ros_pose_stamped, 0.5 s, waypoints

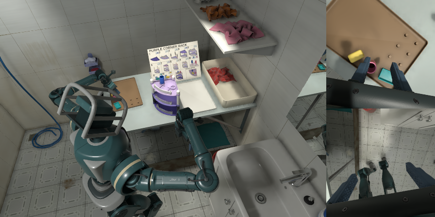R 381 -202 228, 0 0 -100, -18 -98 0, 110. L 379 520 111, 36 -1 -93, 1 -100 1, 46. Base. Camera -70 -630 1165, 41 54 -74, 75 -66 -6
right_pose: {position: {x: 0.3805, y: -0.2016, z: 0.2275}, orientation: {x: 0.996, y: -0.088, z: 0.000, w: 0.000}}
right_gripper: {position: 0.1100}
left_pose: {position: {x: 0.3789, y: 0.5199, z: 0.1109}, orientation: {x: 0.983, y: 0.006, z: 0.183, w: 0.005}}
left_gripper: {position: 0.0464}
base: {forward: 0.0000, left: 0.0000, turn_left: 0.000}

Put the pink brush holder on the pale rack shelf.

right_pose: {position: {x: 0.3805, y: -0.2017, z: 0.2260}, orientation: {x: 0.996, y: -0.088, z: 0.003, w: 0.002}}
left_pose: {position: {x: 0.3607, y: 0.5403, z: 0.0904}, orientation: {x: 0.983, y: 0.006, z: 0.181, w: 0.002}}
base: {forward: -0.0003, left: -0.0004, turn_left: 0.000}
